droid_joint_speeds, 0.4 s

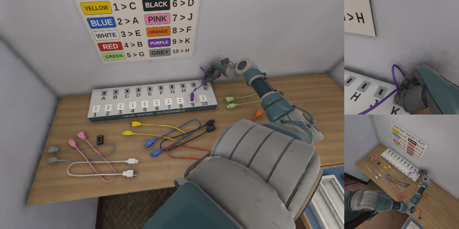R joints -21 51 33 70 91 -45 -5, 406 -611 84, 36 42 -83, 79 -62 3, 0, tips 17 36 124, 17 59 126, 6 44 72, -10 41 64, -21 39 58. Torso joints 786. Base. Head -45 57. Camera 98 -53 693, 38 -38 -84, -71 -71 0

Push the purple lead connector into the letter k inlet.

[0.01, -0.04, -0.02, -0.02, 0.00, 0.02, -0.06, 1.00, 0.004, 0.008, -0.006, 0.004, -0.007, -0.008, 0.000, 0.000, -0.009, 0.000, 0.000, -0.005, 0.001, 0.000, -0.004, -0.001, 0.000, 0.000, 0.000, 0.00, 0.00]
